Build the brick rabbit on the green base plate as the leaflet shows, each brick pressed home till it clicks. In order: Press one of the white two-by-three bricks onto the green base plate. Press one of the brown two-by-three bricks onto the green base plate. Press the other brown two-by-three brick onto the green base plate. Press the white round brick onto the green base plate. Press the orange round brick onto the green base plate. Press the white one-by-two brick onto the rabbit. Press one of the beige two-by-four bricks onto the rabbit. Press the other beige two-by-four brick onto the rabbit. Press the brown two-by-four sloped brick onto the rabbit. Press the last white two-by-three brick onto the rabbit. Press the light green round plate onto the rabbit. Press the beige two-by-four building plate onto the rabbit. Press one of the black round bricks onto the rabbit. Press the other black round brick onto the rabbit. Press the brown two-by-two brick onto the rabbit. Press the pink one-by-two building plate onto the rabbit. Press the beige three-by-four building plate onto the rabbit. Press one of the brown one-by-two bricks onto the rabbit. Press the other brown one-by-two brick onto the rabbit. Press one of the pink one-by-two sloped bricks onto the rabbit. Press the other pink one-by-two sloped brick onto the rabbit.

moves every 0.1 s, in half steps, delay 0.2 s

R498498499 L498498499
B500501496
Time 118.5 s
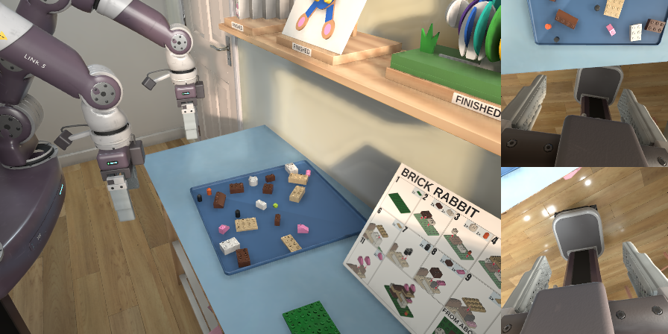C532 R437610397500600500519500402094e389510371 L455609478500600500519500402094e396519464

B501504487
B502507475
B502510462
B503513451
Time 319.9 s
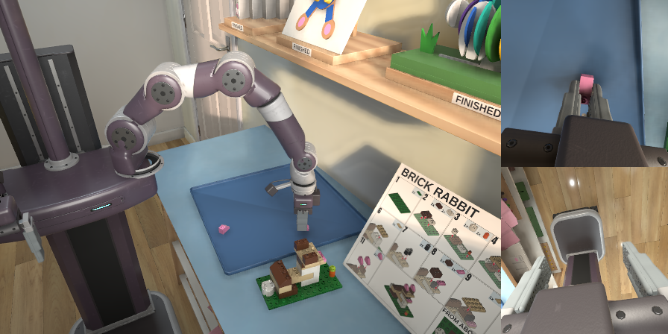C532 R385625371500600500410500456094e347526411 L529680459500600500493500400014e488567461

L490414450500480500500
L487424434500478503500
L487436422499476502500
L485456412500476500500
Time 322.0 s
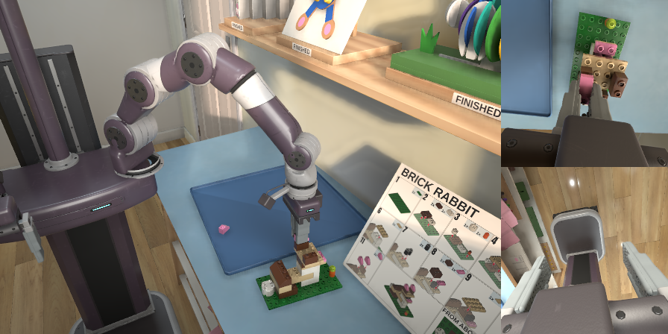C532 R385625371500600500410500456094e347526411 L523654418500600500531500405014e474553440

L497512503
L496514502
hold
L497510500502500501500
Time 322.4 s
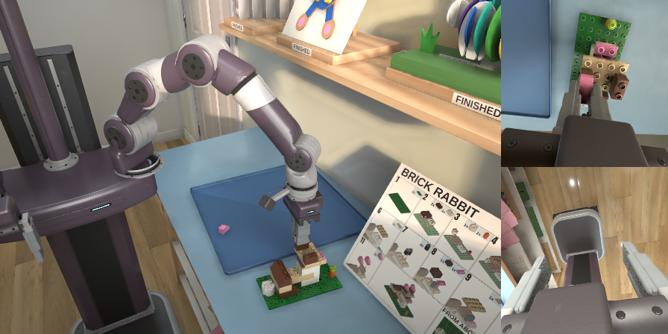C532 R385625371500600500410500456094e347526411 L523656419500600499531500405014e475553440

hold
hold
L497506500
L497500500
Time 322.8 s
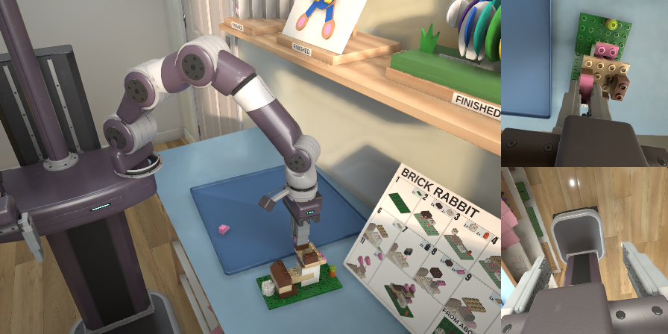C532 R385625371500600500410500456094e347526411 L523656419500600500532500405014e475554440

hold
L497500500500500500512
hold
hold
hold
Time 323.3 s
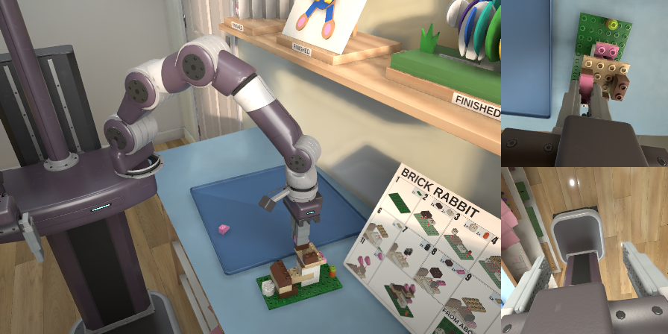C532 R385625371500600500410500456094e347526411 L523656419500600500532500405022e475554440

hold
hold
L499482502
L495466503
L476452519500494500500
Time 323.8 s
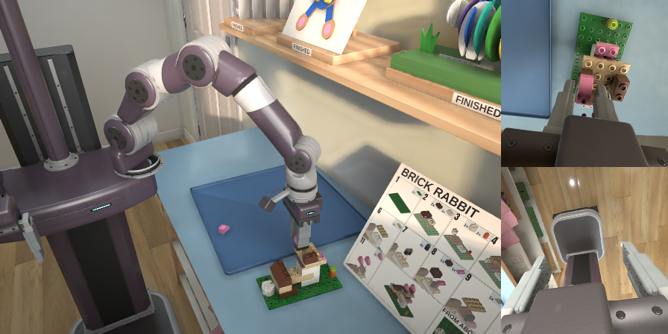C532 R385625371500600500410500456094e347526411 L523656419500600500531500405026e475554440

L456448537500486500500
L439460551500478500500
L428480562500474500500
L424506567500474500500
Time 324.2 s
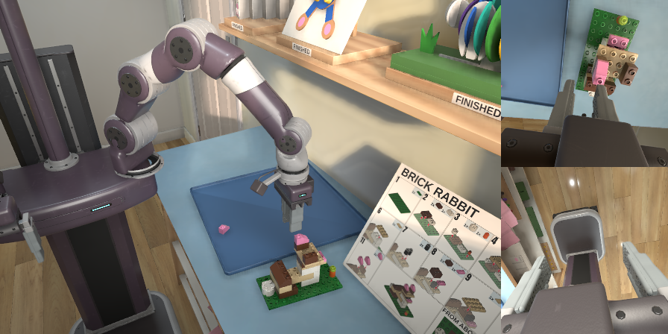C532 R385625371500600500410500456094e347526412 L517646424500600500538500408026e469546444

L424526567502472501504
L428542562502472501500
L430552559502474501500
L431556557502474501500
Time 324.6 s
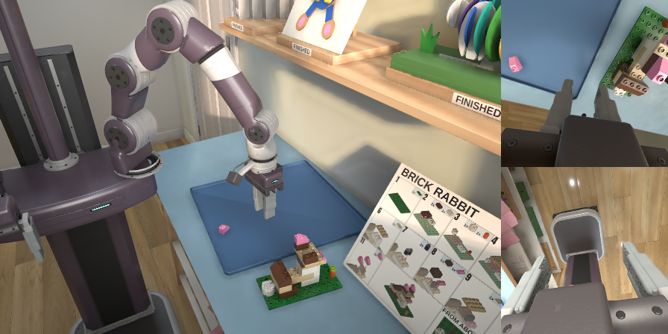C532 R385625371500600500410500456094e347526411 L501649437501600500556499417030e460538451

L433556559500474500500
L433554559500474500500
L433554556502474501500
L437552554502476501500
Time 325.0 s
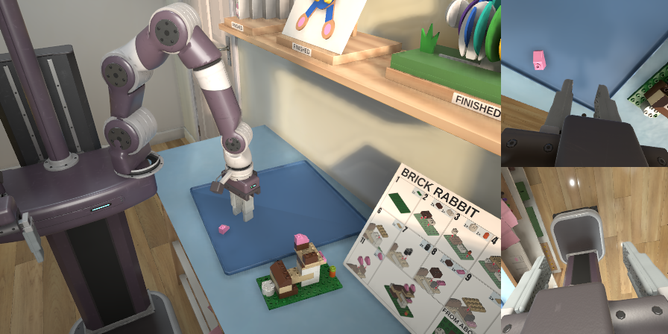C532 R385625371500600500410500456094e347526411 L486662450500600500571499430030e459540455

L441548549500478500500
L458540535500484500500
L477530518500492500500e525526511
L492514506e519514503
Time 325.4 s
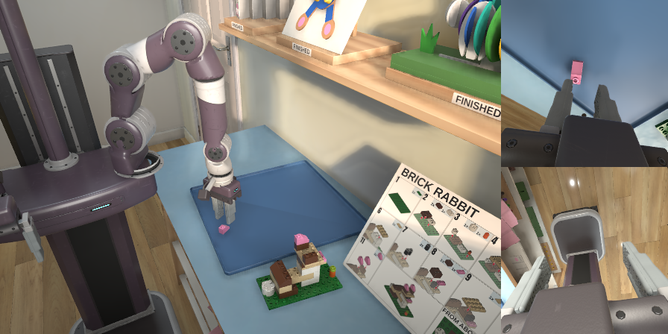C532 R385625371500600500410500456094e347526411 L473673461500600500583500444030e464546461

Le506504499
hold
hold
L498508499
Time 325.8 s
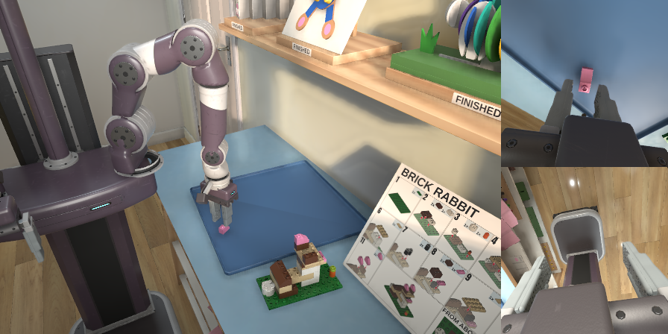C532 R385625371500600500410500456094e347526411 L471676462500600500584500445030e468550462

L498520499
L498528499500498500500
L498530499
L498520499
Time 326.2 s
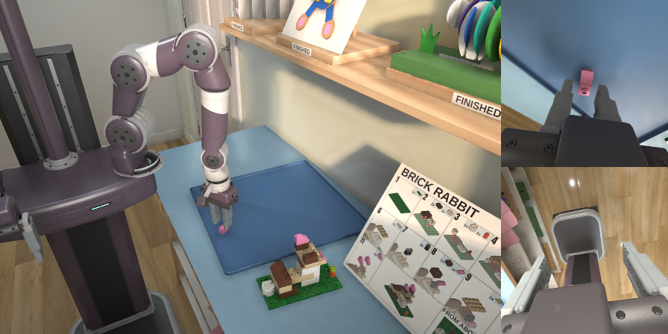C532 R385625371500600500410500456094e347526411 L471679462500600500584500445030e469552462

L498510499
hold
hold
L499498502500500500470
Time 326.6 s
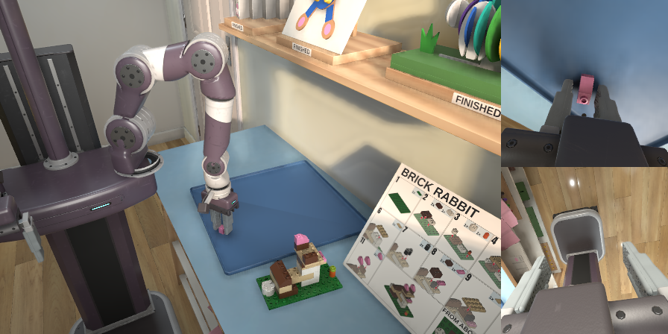C532 R385625371500600500410500456094e347526411 L471684462500600500584500446030e473557461

hold
hold
hold
hold
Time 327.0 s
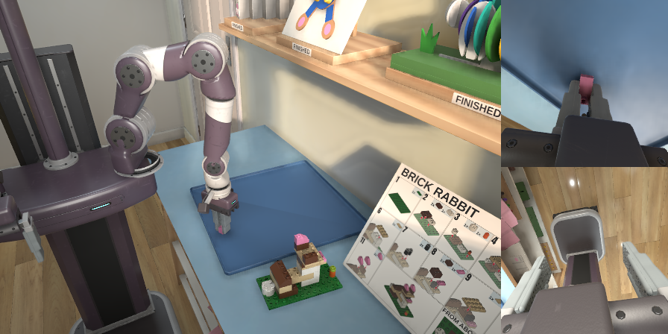C532 R385625371500600500410500456094e347526411 L471684462500600500584500446014e473557461

hold
L500482500
L500464497
Re500502500 L507446485500504500500e473448488
Re500504500 L518432469500510500500e470438477
L535436449500516500500
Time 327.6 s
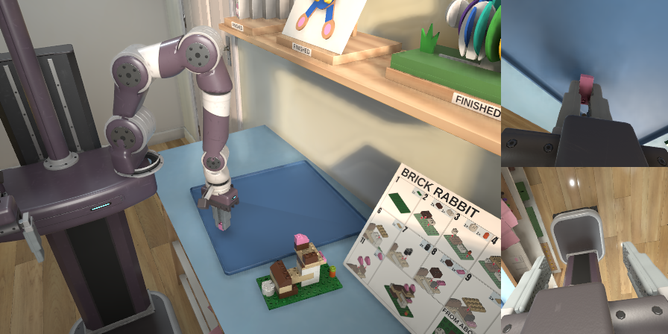C532 R385625371500600500410500456094e347526411 L472679461500600500584500446014e470553461

L545446433500520500500
L551450423500524500500
L551452420500524500500
L551452420499524502500
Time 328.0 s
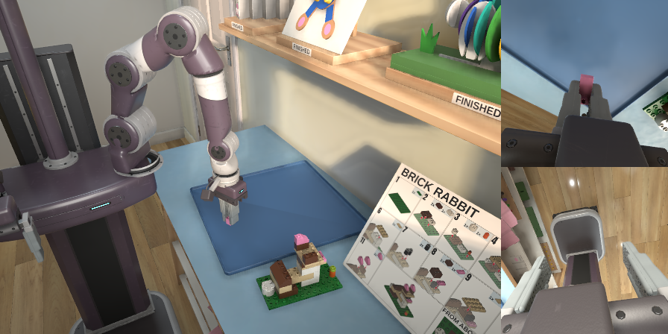C532 R385625371500600500410500456094e347526411 L480665450500600501577500436014e463542455

L551452423497524500500
L551452423497524500500
L551452423500524500500
L557458425500524500500
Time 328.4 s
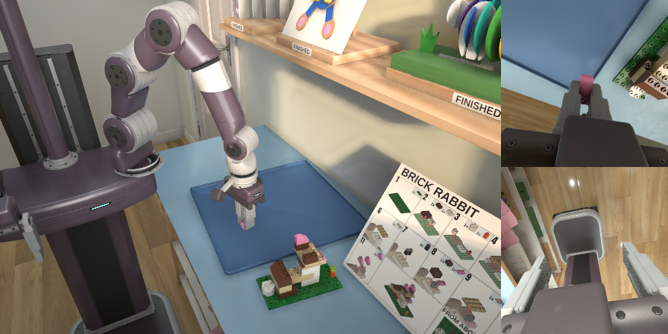C532 R385625371500600500410500456094e347526411 L492655433500600500564500423014e460538448

L566470430498524499500
L577486439498524499500
L585500448498524499500
L587512458498522499500
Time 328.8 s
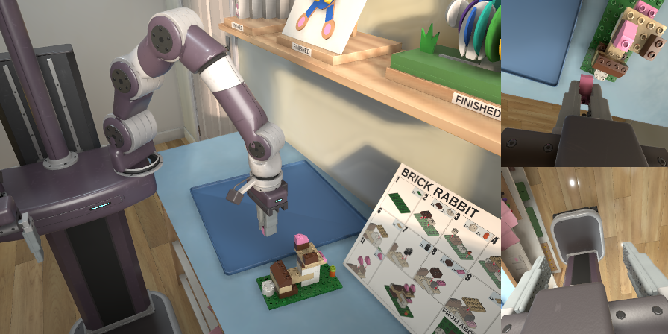C532 R385625371500600500410500456094e347526411 L506647417500600501549501413014e462540441

L581520466498520499500
L556522479498514499500
L529520490500508497500
L511510496
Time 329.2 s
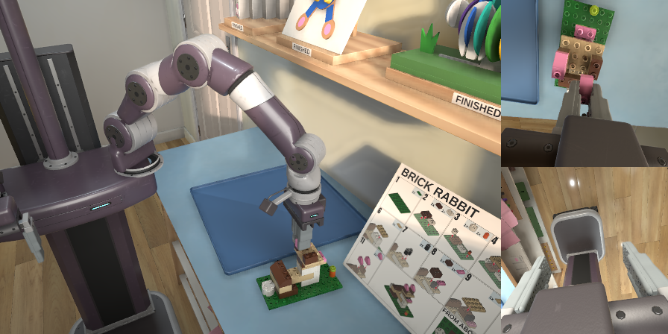C532 R385625371500600500410500456094e347526411 L524650408499600500534501406014e474552435

hold
L499500502498500499500
L497500503
hold
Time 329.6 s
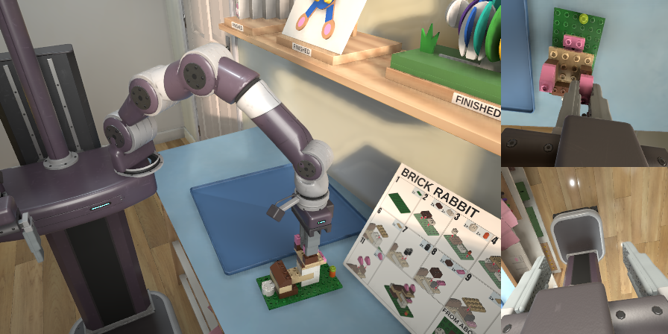C532 R385625371500600500410500456094e347526412 L527652407500600500532500405014e477556434

hold
L497502500
L497506500499500502500
L497506500
hold
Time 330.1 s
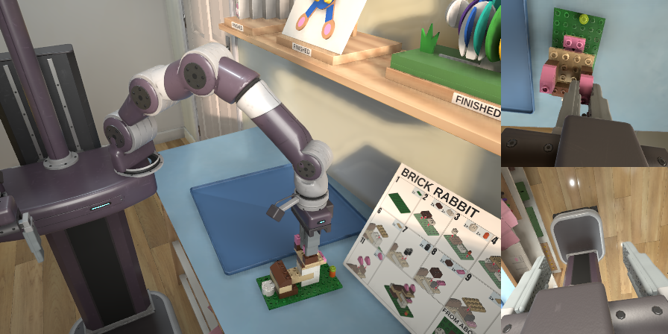C532 R385625371500600500410500456094e347526411 L527653407500600500532500405014e477556434

hold
hold
L497502503
L499508504
L499512502
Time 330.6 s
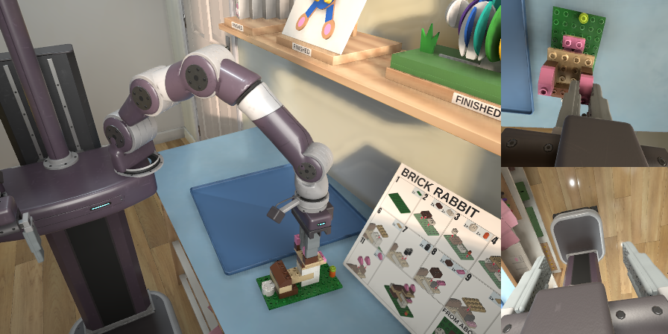C532 R385625371500600500410500456094e347526411 L527654407499600499532499405014e477557434

L497514500
hold
hold
L497504500
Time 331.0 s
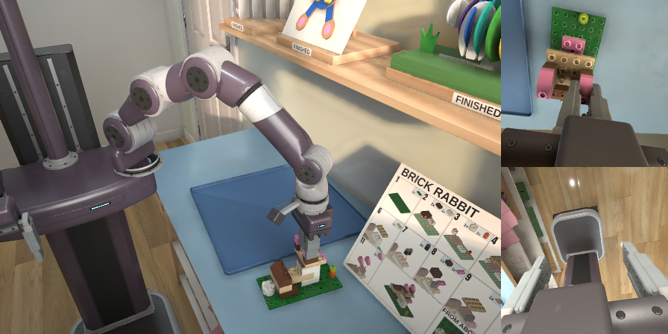C532 R385625371500600500410500456094e347526411 L527656407500600499532499405014e478558434

L497500500
L496498502
L496498502500500500512
hold
hold
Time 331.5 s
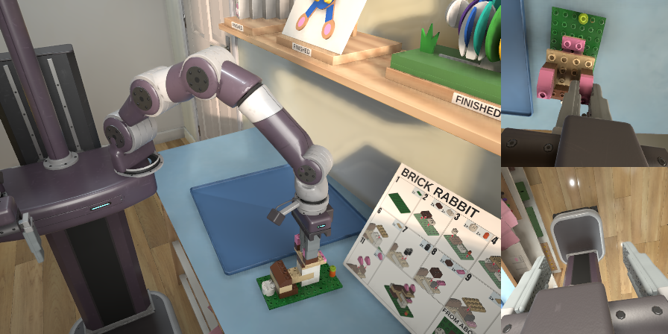C532 R385625371500600500410500456094e347526411 L527656407500600499532500405014e478558434

hold
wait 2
L499484502
L497466503
L487450518
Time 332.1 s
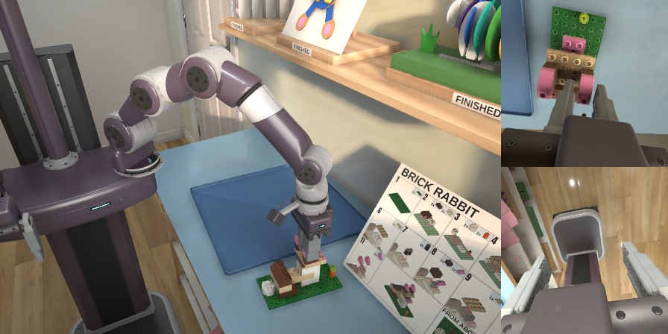C532 R385625371500600500410500456094e347526411 L527656408500600500532500405026e478558434

L475440539
L463442560
L456452575
L452458580
